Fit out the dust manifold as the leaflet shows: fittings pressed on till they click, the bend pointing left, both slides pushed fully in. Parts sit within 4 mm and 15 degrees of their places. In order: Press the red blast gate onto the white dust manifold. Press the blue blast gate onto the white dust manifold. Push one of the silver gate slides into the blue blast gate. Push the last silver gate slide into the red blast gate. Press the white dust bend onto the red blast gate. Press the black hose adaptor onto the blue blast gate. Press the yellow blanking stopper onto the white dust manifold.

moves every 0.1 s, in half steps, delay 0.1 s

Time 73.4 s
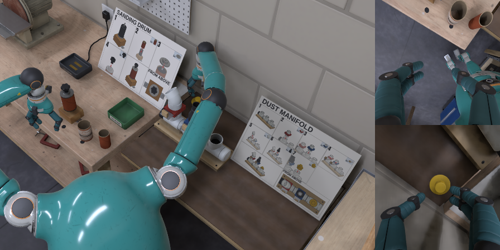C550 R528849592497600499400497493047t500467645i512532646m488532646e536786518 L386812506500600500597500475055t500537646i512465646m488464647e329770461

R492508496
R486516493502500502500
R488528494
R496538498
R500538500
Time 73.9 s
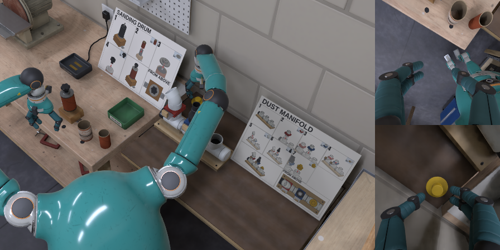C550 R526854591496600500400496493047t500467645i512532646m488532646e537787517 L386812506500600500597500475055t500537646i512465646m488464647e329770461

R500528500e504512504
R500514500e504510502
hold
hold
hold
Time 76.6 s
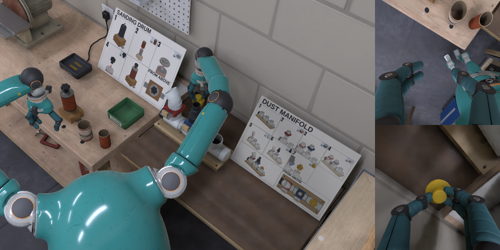C550 R529849586497600503400498493017t500484645i512519646m488517646e548784509 L386812506500600500597500475055t500537646i512465646m488464647e329770461

R541450420514500495500t500523489i500481493m500483493
R543456416512500496500t500525487i500479492m500480492
R543460414508502496500t500528484i500476490m500478490e572580435
R541460410t500529483i500475489m500477489
R541462406
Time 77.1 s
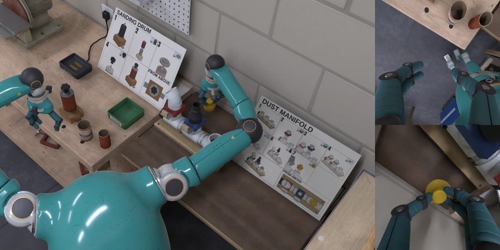C550 R540836564501599515400502494017t500484645i512519646m488517646e571803489 L386812506500600500597500475055t500537646i512465646m488464647e329770461

R535464407496500500500t500528484e530542449
R526468405492500500500e524514445
R510474402488500502500e520492441
R496480402484500503500e516476439
R489490412484500505500e512474444
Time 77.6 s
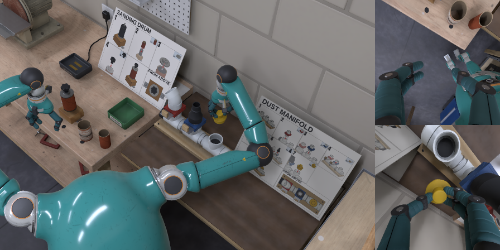C550 R547828538500599510400500494017t500485644i512519646m488517646e578807473 L386812506500600500597500475055t500537646i512465646m488464647e329770461

R483500425486500505500e508480452
R484504445488500504500e505482464
R489504464490500502500e503484474
R493504482e501488484
hold
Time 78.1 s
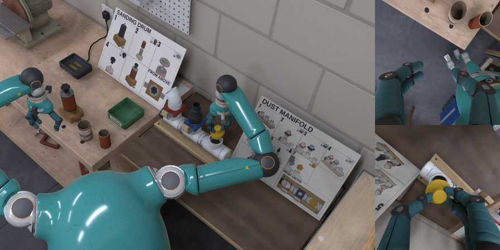C550 R544828522497600501400498494017t500485644i512519646m488517646e579804464 L386812506500600500597500475055t500537646i512465646m488464647e329770461

hold
hold
hold
R502508504498498504500
R502516506e500492492
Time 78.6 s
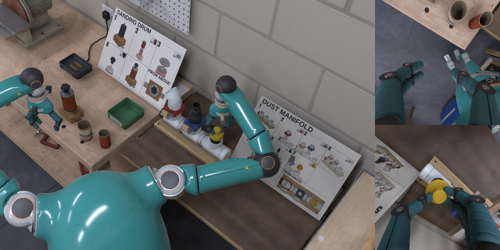C550 R543828522497600500400497494017t500485644i512519646m488517646e579803463 L386812506500600500597500475055t500537646i512465646m488464647e329770461

R502518504500500504500e500490488
R500518502e501492484
R500520500
R500524500
R500530500
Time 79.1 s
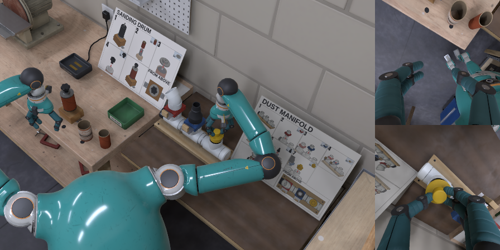C550 R544834522494600500400494493017t500485644i512519646m488517646e579802460 L386812506500600500597500475055t500537646i512465646m488464647e329770461

R500534500
R500534500
R500530500
R500530500
hold
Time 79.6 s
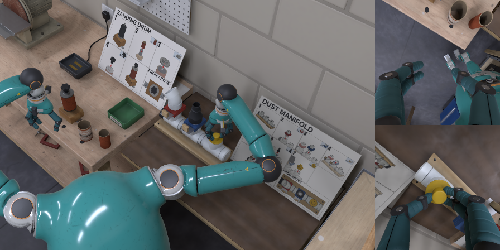C550 R543839522494600501400494493016t500484643i512519645m488517645e580803459 L386812505500600501597500475055t500537646i512465646m488464647e329770461

hold
hold
R500508500
R500494500
R500492500
R500492500
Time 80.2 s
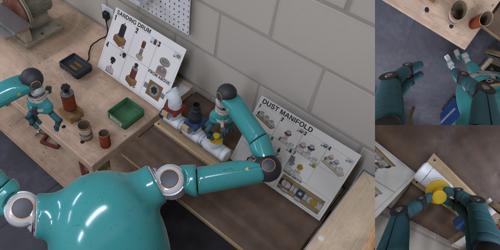C550 R543839523494600499400494493017t500484644i512519646m488517645e580803459 L386812506500600500597500475055t500537646i512465646m488464647e329770461

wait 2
R500496500t500523489i500482493m500483493
R500500500t500508497i500493498m500494498
Rt500499500i500501500m500501500
Rt500498500i500502500m500502500
Rt500497500i500503500m500503500
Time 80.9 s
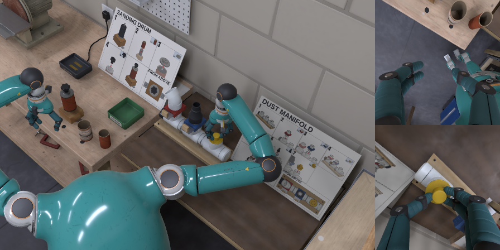C550 R543839522494600500400494493020t500482644i512520646m488518646e580803459 L386812506500600500597500475055t500537646i512465646m488464647e329770461

Rt500496500i500504500m500504500
Rt500488500i500511500m500512500
Rt500489501m500510501
Rt500496501i500501501m500503501
R500486500t500492501i500505501m500507501
R500468498t500485500i500513500m500514500
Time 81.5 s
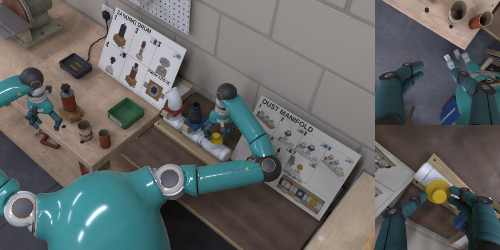C550 R543838522494600500400494493041t500471645i512530647m488529647e580803460 L386812506500600500597500475055t500537646i512465646m488464647e329770461

R499454484500500498500t500477500i500522500m500523500
R499448466500500496500t500473500i500527500m500527500
R496456444500500496500t500472500i500525500m500525500
R497470428500500496500t500477500i500524499m500524499e502498456
R497480422498500496500i500517499m500517499e502490438
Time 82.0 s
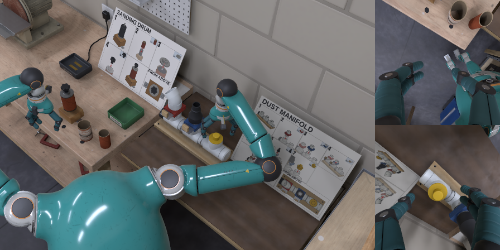C550 R543827513497600500400497493107t500437646i512561648m488560647e580803455 L386812506500600500597500475055t500537646i512465646m488464647e329770461

R497486422498500496500e497486432
R498492434498500496500t500495499e496488438
R498494450t500497500e494492452
R499496472t500498500e495494474
R500500490500500500500
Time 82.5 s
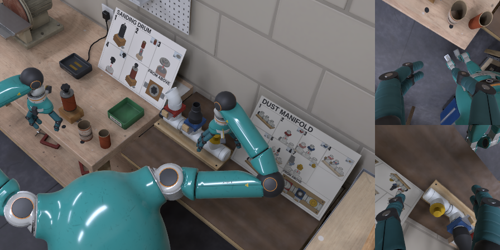C550 R543824496500600500400500493126t500424645i512574647m488574646e579800441 L386812506500600500597500475055t500537646i512465646m488464647e329770461

hold
hold
hold
hold
hold
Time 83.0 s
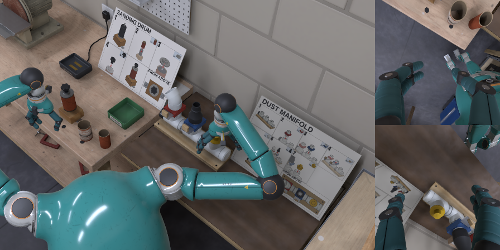C550 R543824495500600500400500493126t500425646i512574647m488574646e579800440 L386812506500600500597500475055t500537646i512465646m488464647e329770461

hold
hold
hold
hold
hold
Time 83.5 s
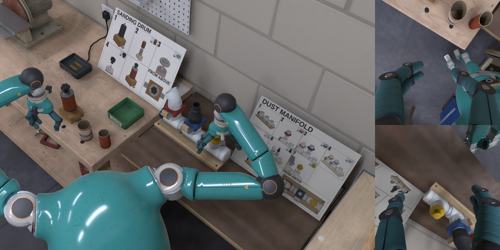C550 R543824495500600500400500493126t500425646i512574647m488574646e579800440 L386812506500600500597500475055t500537646i512465646m488464647e329770461

done
